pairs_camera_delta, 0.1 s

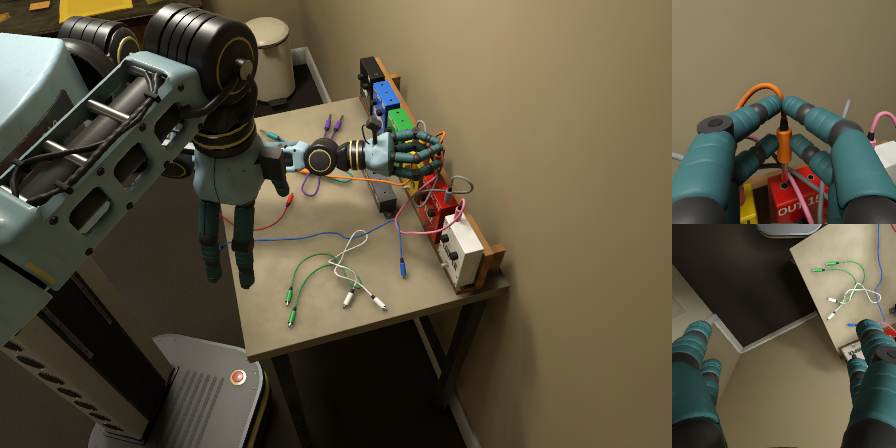R -98 3 570, 4 62 78, 23 -77 60, 112, tips 19 -66 131, 19 66 131, -19 66 131, -19 -66 131. L 191 -139 969, 99 -2 -15, -8 80 -60, 0, tips 18 6 132, 19 -9 132, -19 -11 130, -19 12 131. Base. Camera 888, -4 -62 -78

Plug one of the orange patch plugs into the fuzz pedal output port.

R: position x=+0 y=+0 z=+0 | L: position x=+0 y=+6 z=+9 rotation rx=+0.0 ry=+0.7 rz=-0.6 thumb thumb_x=+0 thumb_y=-28 thumb_z=-19 index index_x=+0 index_y=+41 index_z=-31 middle middle_x=+0 middle_y=+36 middle_z=-25 ring ring_x=+0 ring_y=-37 ring_z=-26 | base forward=+0 left=+0 turn_left=+0.0
